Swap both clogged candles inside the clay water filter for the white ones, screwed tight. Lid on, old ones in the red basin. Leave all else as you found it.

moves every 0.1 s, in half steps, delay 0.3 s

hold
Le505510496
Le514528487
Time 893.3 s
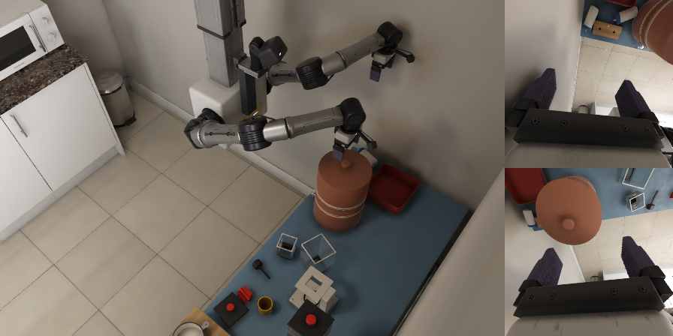C552 R570805502500600500437500422094e490773495 L618800599500600500437500423094e544773570

Le519538483
Le521540484
Le520540486
hold
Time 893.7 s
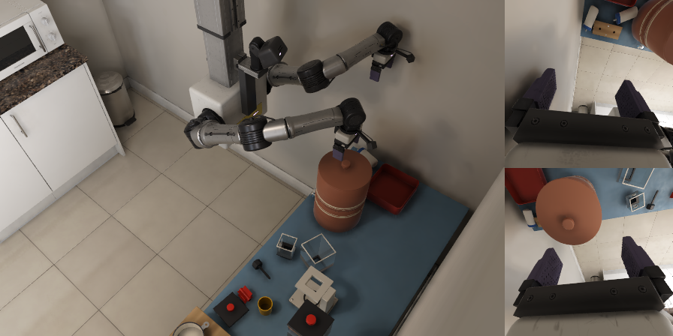C552 R570805502500600500437500423094e490773495 L618800599500600500437500423094e545775569

hold
hold
hold
B500497500
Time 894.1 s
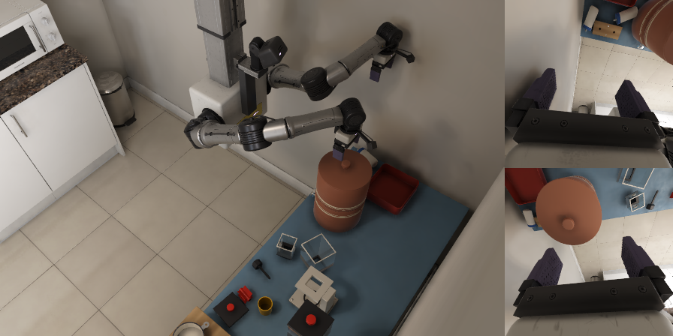C552 R570805502500600500437500422094e490773495 L618800599500600500437500423094e549783566

B500486500
B499471499
B499459499
B500458499
B500467500
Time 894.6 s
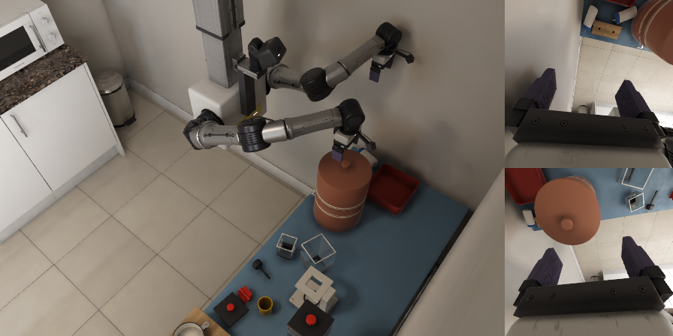C552 R569805501500600500437500422094e489773493 L617799598500600500437501423094e548782565

B499483500
B499496503
B500499510
B501496518
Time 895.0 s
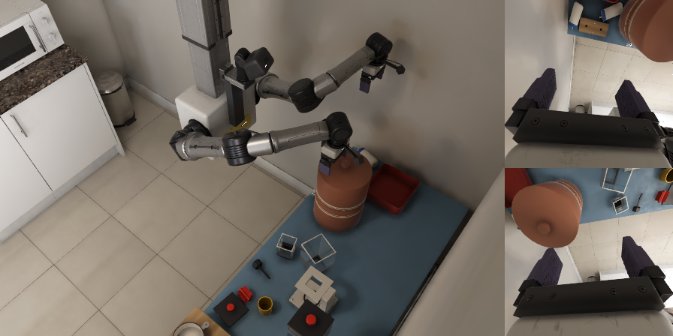C552 R557805486500600500437500423094e478773481 L605800583500600500437500423094e537782552

B500492526
B499488534
B499485542
B498483549
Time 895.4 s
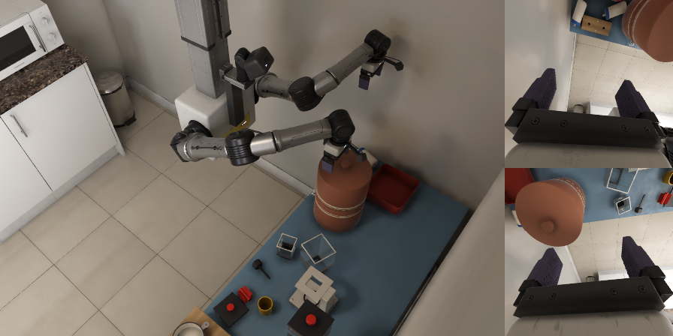C552 R560805490500600500440500420094e479773480 L605800588500600500440500420094e536782553

B498480556
B497477561
B494476566
B493474571
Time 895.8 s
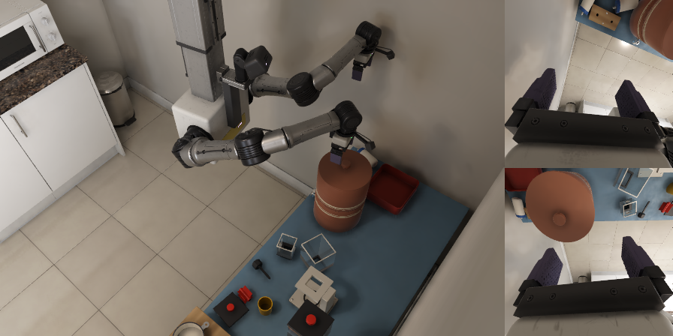C552 R567805501500600500451500413094e488773480 L598800604500600500451500413094e535782559

B492472575
B489472578
B486471580
B485471581
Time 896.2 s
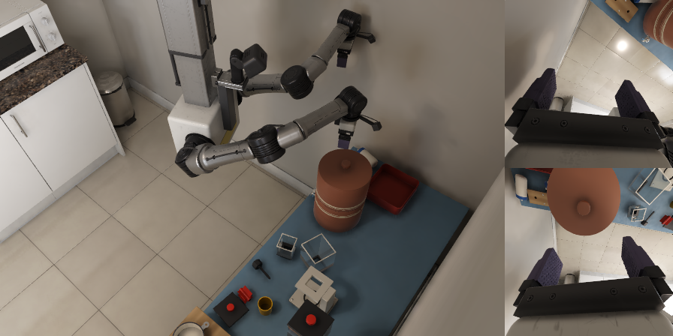C552 R573805520500600500470500405094e500773483 L582800627500600500470500405094e531782570

B483472582
B481474581
B480475580
B479477578
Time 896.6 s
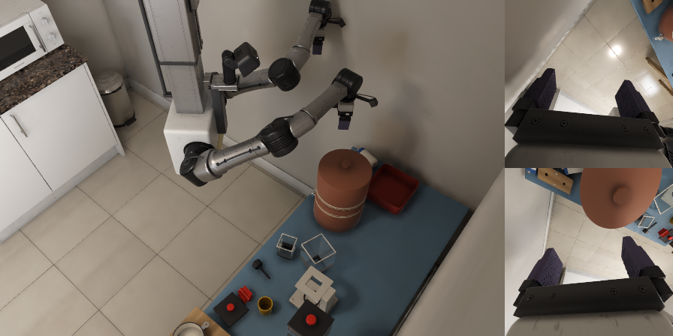C552 R572805544500600500494500400094e510773490 L554800650500600500494500400094e519782582

B478479575
B479482572
B480485568
B481487562
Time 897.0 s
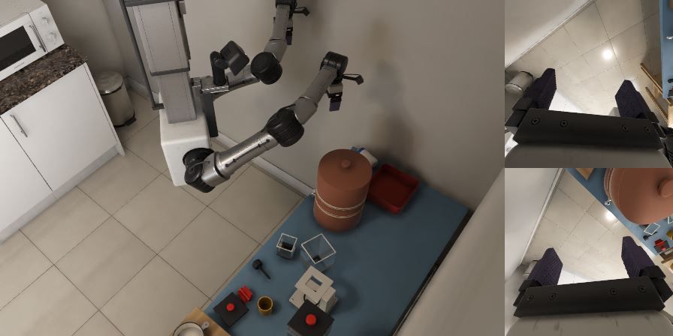C552 R562805568500600500519500402094e516773501 L519800667500600500519500402094e502782592

B482489557
B484491551
B486493544
B489495536
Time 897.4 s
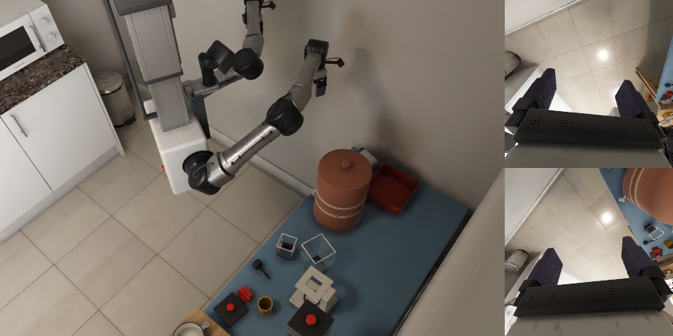C552 R548805589500600500538500408094e516773514 L485800677500600500538500408094e483782600

B491496528
B494498520
B496499512
hold
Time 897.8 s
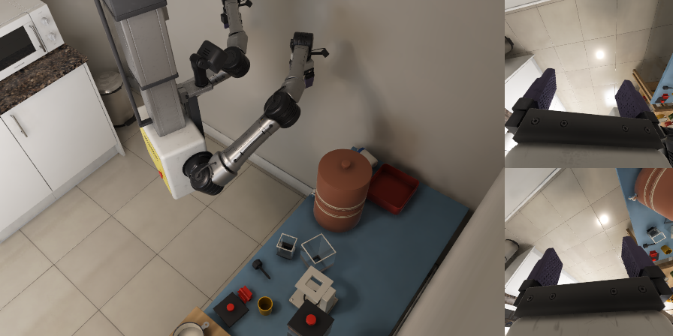C552 R537805600500600500549500413094e514773523 L465800680500600500549500413094e470782604

hold
hold
R500506500 L500506500
R499520501e500518500 L500520500e500518500
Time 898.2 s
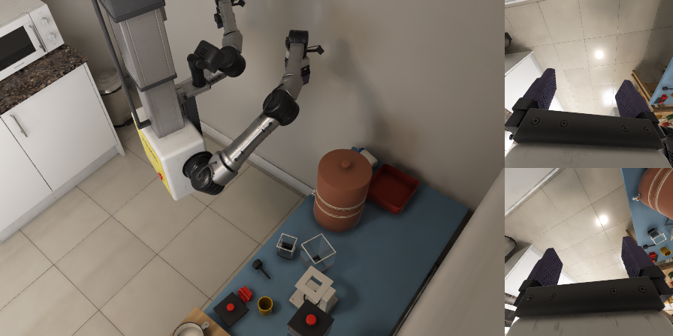C552 R533805604500600500552500415094e513773526 L458800681500600500552500415094e466782605

R500536500e500536500 L500536500e500536500
R499544499e500544500 L499544499e500544500
R500538500e499542501 L499538499e499540501
R500528500e497532503 L500528500e499532501
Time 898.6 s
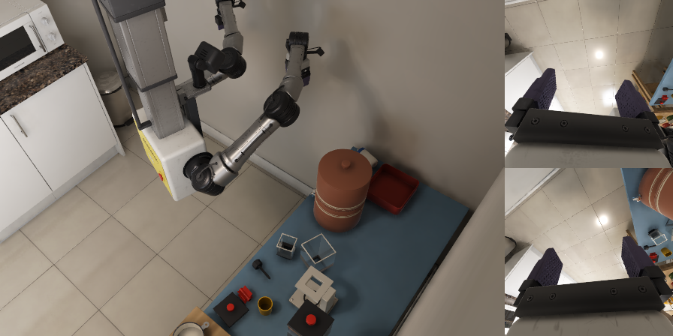C552 R534808604500600500552500415094e514774525 L458803681500600500552500415094e466784604

hold
hold
hold
hold
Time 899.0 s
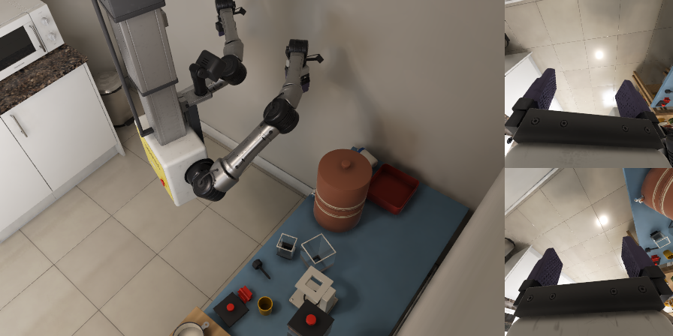C552 R533815603500600500552500415094e513783526 L458810681500600500552500415094e466793605

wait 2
L499500501
L496500504501500501500
L491498508504498504500
L487496512506496506500
